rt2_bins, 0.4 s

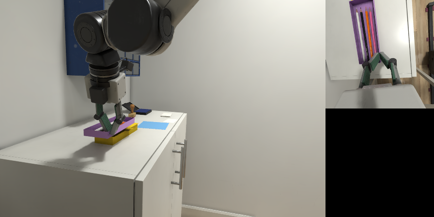R 796 -300 69, 10 -38 -92, -99 -1 -10, 1. Camera 555 190 219, 20 -96 -17, -98 -21 4

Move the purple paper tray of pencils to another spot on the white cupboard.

0 89 146 106 127 128 126 255
